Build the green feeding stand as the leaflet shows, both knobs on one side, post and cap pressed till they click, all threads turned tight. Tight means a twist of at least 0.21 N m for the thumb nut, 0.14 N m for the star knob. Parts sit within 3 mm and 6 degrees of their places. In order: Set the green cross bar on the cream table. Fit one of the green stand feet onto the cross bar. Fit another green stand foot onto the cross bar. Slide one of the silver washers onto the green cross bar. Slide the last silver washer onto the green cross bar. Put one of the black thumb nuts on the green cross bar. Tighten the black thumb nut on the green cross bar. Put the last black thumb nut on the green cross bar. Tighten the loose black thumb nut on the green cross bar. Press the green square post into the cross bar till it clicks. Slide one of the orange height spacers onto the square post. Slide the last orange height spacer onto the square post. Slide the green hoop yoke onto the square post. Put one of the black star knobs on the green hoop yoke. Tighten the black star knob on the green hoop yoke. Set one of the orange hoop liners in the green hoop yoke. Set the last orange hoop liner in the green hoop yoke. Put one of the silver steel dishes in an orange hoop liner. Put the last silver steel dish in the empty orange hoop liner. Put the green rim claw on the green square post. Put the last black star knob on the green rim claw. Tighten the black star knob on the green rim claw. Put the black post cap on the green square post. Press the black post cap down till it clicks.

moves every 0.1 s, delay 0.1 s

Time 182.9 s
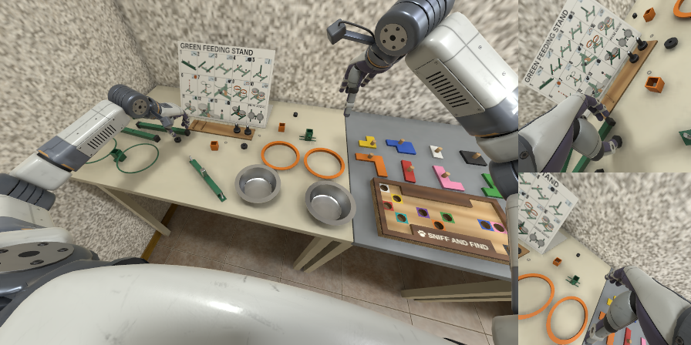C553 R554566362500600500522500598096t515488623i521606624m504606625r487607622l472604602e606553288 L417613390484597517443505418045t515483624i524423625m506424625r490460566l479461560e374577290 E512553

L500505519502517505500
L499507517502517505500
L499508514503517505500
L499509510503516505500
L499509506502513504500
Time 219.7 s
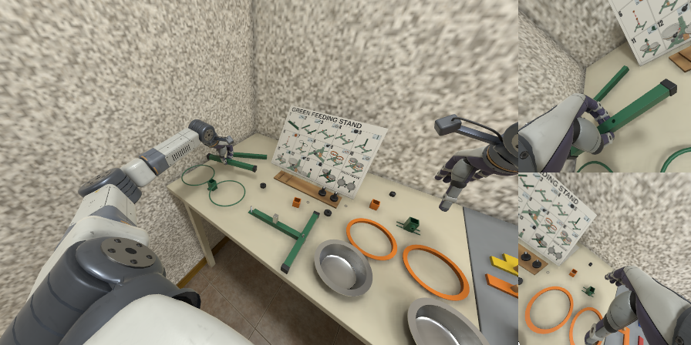C539 R603571323500600500559500581096t515488623i521606624m504606625r487607622l472604602e620558234 L459618416501600501468501405015t515468624i523439625m506439625r490457556l478459551e400577326 E536539

L515493464500481499500
L516495461500481499500
L517496460499482499500
L517497460499482499500
L517498459499481499500
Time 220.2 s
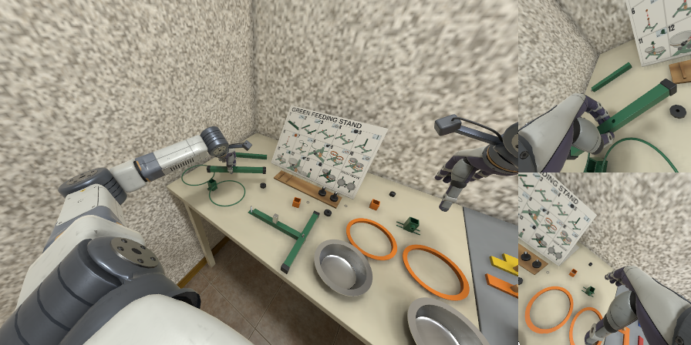C539 R603571323500600500559500580096t515488623i521606624m504606625r487607622l472604602e620558234 L467615396502600502503502400015t515468624i523439625m506439625r490457556l478459551e397576324 E536539

L518499458499481499500
L518500459499481499500
L517502461499481500500
L515503463499482500500e526524507
L513503471499485499500e522515507
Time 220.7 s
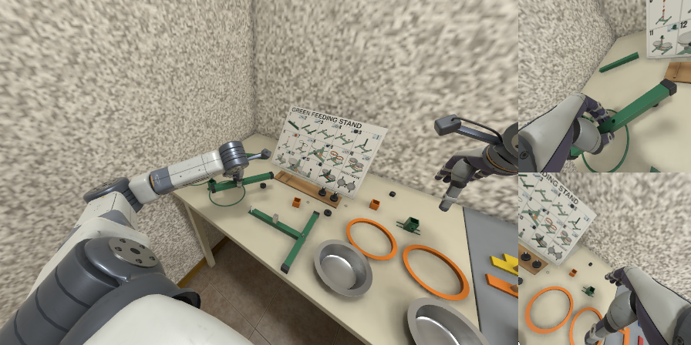C539 R603571323500600500559500580096t515488623i521606624m504606625r487607622l472604602e620558234 L476615374503600503538502407015t515468624i523439625m506439625r490457556l478459551e407588327 E536539

L512504477499488499500t501476491i499511496e514491514
L510505480499489500500e508467521
L507505482499488500500e508458522
L506506483498486500500e512460521
L506507484499485499500e517466518
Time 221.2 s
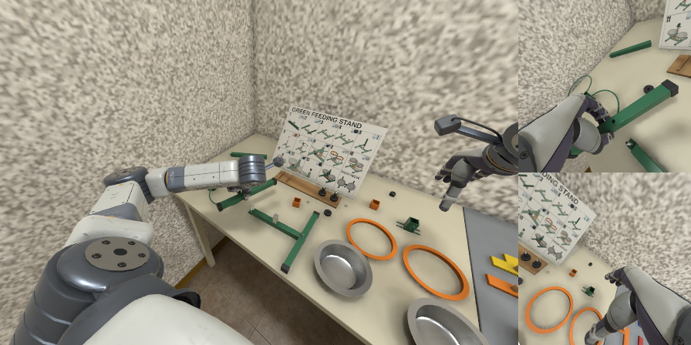C539 R603571323500600500559500580096t515488623i521606624m504606625r487607622l472604602e620559234 L482618361503600504559501419015t515468624i524439625m506439625r490457556l478459551e414574337 E536539

L506509485499484499500e520472516
L505511487499483500500e520482513
L503510492500485500500e518490509
L501508497500490500500e510495505
L500504499500495500500
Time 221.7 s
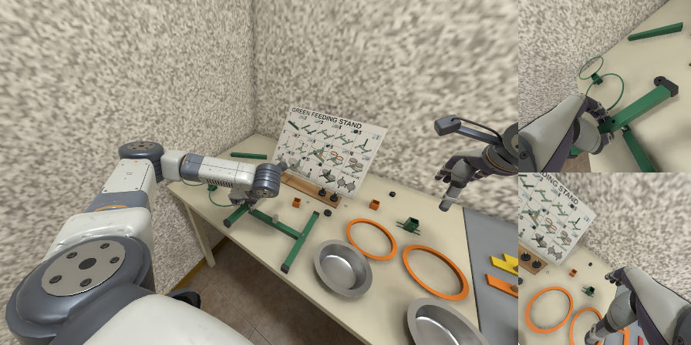C539 R603571323500600500559500580096t515488623i521606624m504606625r487607622l472604602e620559234 L484623355502600504579501439015t515468624i524439625m506439625r490457556l478459551e422565343 E536539

hold
hold
hold
hold
hold
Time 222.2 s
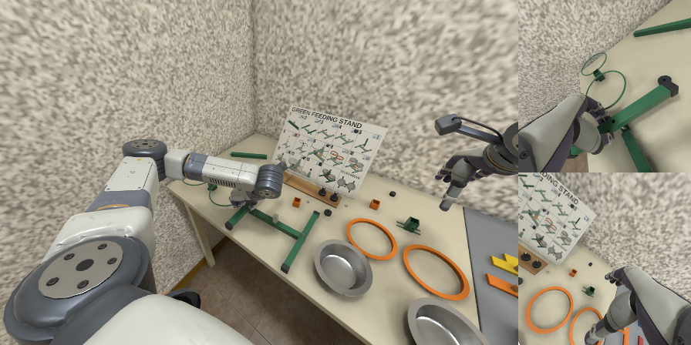C539 R603571323500600500559500580096t515488623i521606624m504606625r487607622l472604602e620558234 L484624355502600504581501441015t515468624i524439625m506439625r490457556l478459551e423565343 E536539

hold
L501503499500499499500
L502506499501498498500
L502506500
L500505500
hold
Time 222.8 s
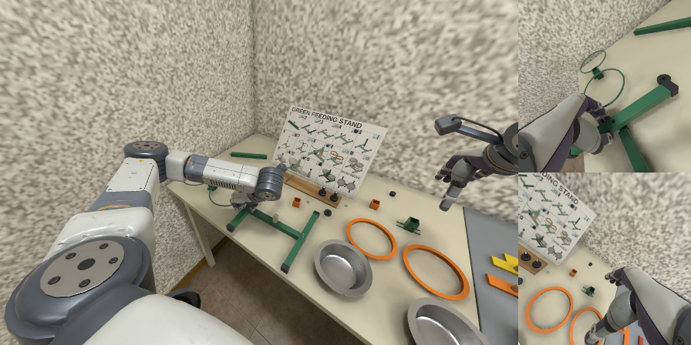C539 R603571323500600500559500580096t515488623i521606624m504606625r487607622l472604602e620558234 L485627355504600505582500443015t515468624i524439625m506439625r490457556l478459551e423566343 E536539

hold
hold
L500505500
L500511500
L500512499
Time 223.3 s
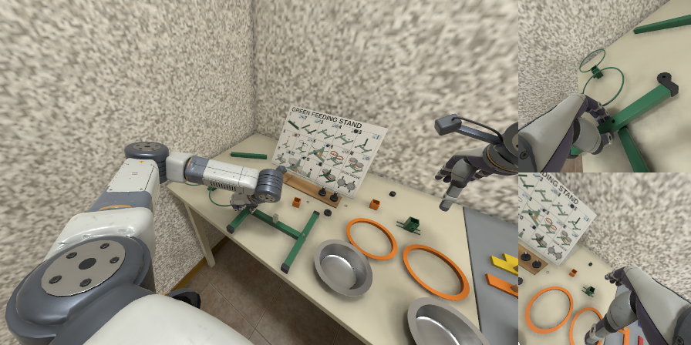C539 R603571323500600500559500580096t515488623i521606624m504606625r487607622l472604602e620558234 L485629355504600505582500443015t515468624i524439625m506439625r490457556l478459551e423567343 E536539

L500510500
L500509500
L500508500t501482494i499508497m499510495
L500505500t500494498i500503499m500504498
Lt500501500i500499500m500499500
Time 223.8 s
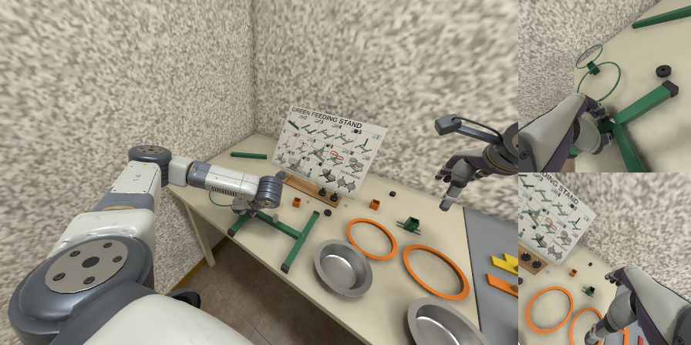C539 R603571323500600500559500580096t515488623i521606624m504606625r487607622l472604602e620558234 L485634355504600505582500443015t515469624i524439625m506439624r490457556l478459551e424569342 E536539

Lt500503500i500497500m500497500
Lt500504500i500495500m500495500
Lt500508500i500490500m500490500r500502504l500500503
Lt500506500i500493500m500492500r500501504l500501503
Lr500502507l501502505
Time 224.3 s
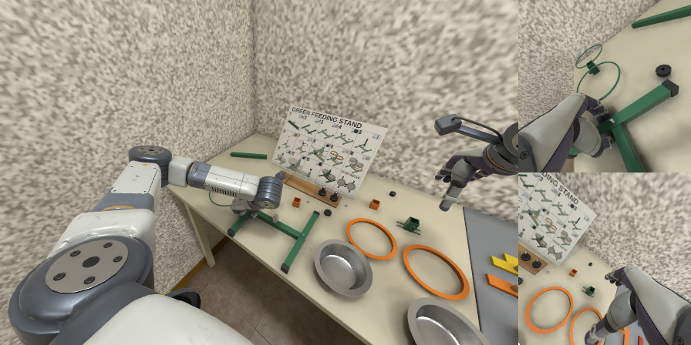C539 R603571323500600500559500580096t515488623i521606624m504606625r487607622l472604602e620558234 L485634355504600505582500443033t515477624i524429625m506429625r490459559l478459553e424569342 E536539

L500498500t500503500i500498500m500497500l500501503
L500490500r500500504
L500481499r500500502l500500502
L499477499i500499500r500500502
L499479499
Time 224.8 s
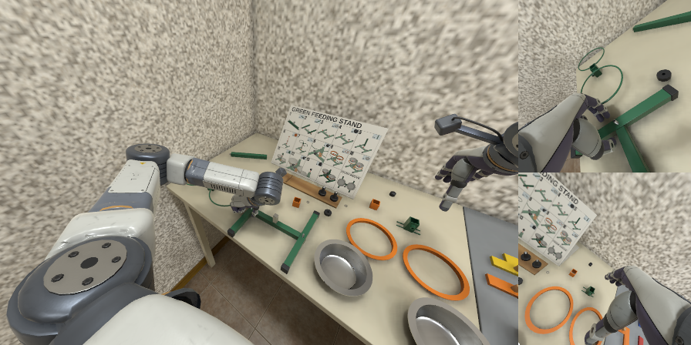C539 R603571323500600500559500580096t515488623i521606624m504606625r487607622l472604602e620558234 L484627355504600505582500442038t515480624i524427625m507426625r490460565l478460557e423567342 E536539

L500487499r500500501l501500502
hold
hold
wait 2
Rm500499500 Ll500501500
Ri498500500m500485500r500492501l500499501
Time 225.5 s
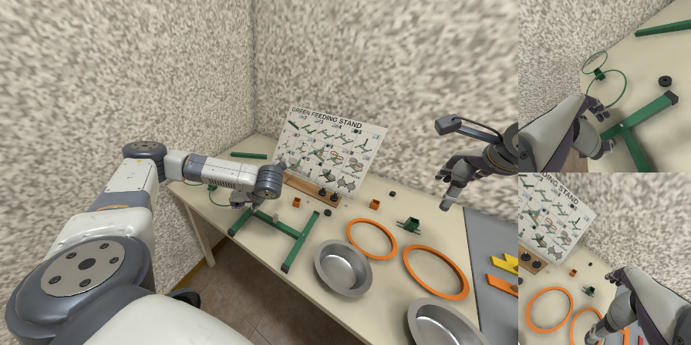C539 R603571323500600500559500580096t515488623i521606624m504606625r487607622l472604602e620558234 L484624354504600505582500443039t515480624i524427625m507426625r490460566l479461559e423566343 E536539

Ri496500500m500453485r500462496l502480507
Ri495500500m501446465r502438471l505448498
Rm502461454r502449450l507439471
Ri498500500m502484466r503477452l505461452
Rl502488465
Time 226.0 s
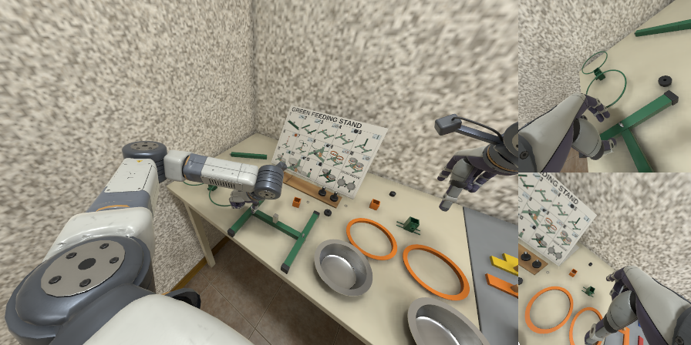C539 R603571323500600500559500580072t515488623i516604624m506545579r490540575l479538577e620558234 L484624354504600505582500443039t515480624i524427625m507426625r490460566l478461559e423566343 E536539

Rr500500492l500501484
Rr500500498
R499499501500498500500t500511501i500489501l500501497
R498497502500494500500
R494498505500490500500t500512500i500488499
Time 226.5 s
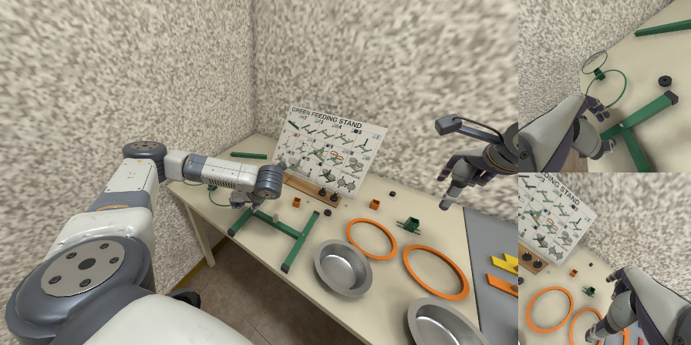C539 R602570323500600500556500583058t515497624i515596625m506543575r490540566l478539560e620558234 L484624354504600505582500443039t515480624i524427625m507426625r490460566l478461559e422566342 E536539

R488503510500486500500t500510496i500487488
R480510518500483500500t500512490i500485483
R473516524500483500500t501512484i501489486
R468523528500483500500t501510487i502490494
R467527529500484500500t501511492i502490499
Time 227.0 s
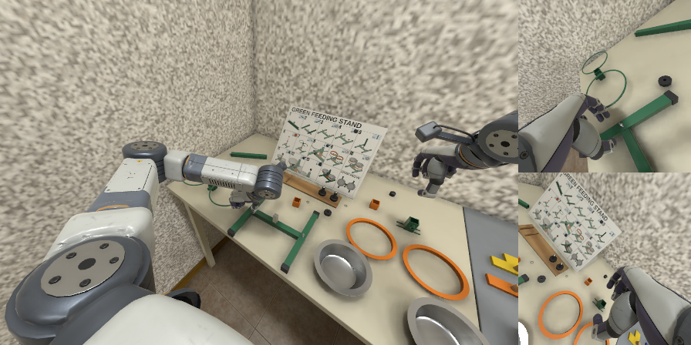C539 R590577333500600499529500596029t517515609i516575608m506543575r490540566l478539560e616562241 L484624354504600505582500443039t515480624i524427625m507426625r490460566l478461559e423566343 E536539

R468528528501486500500t501510497i501495500
R468529528501487500500t501509499i500495500e484512519
R468530528500487500500t500504498i501494497m500500498r500500499l501500499e481510522
R468530528500488500500t500498500i500497500m500500499r500499500l501500500e480512520
R468531528501488501500t500500501r500500501e478513521
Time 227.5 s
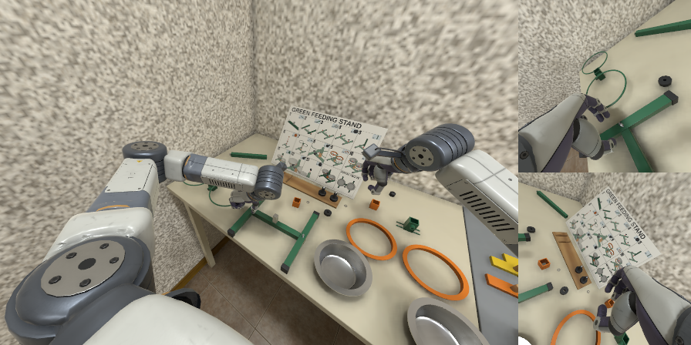C539 R572593349500600499503501600014t517526606i518565607m506543573r490540566l479539559e606569253 L484624354504600505582500443039t515480624i524427625m507426625r490460566l478461559e423566343 E536539

R469532527501488501500t500502501m500500501r500500501
R470533526501487500500t500509497i501492496m500500499r500501498l500500499
R470534526501487500500t500502500i500501500m500500501r500500499l499500500
R471535526500486500500t500499500l500500501
R471537525500485500500i499504502m500500501r500500501l500500501
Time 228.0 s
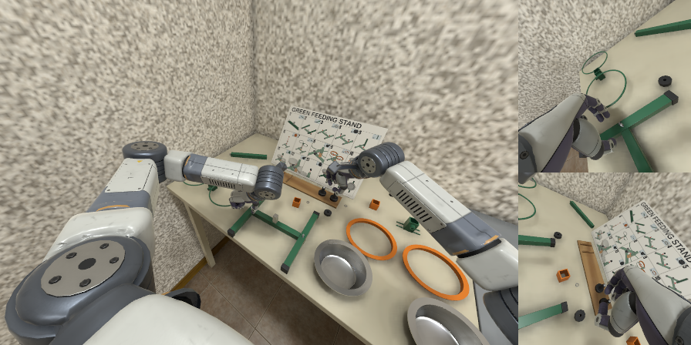C539 R556612364500600499478501598010t517529606i518565607m506543574r490540565l478539560e591576264 L484624354504600505582500443039t515480624i524427625m507426625r490460566l478461559e423566343 E536539

R474537522501485500500e471501519
R478537518501484500500e475493517
R487529513501485500500e478493514
R493520508501488500500e483496509
R498511503501493500500e491498506
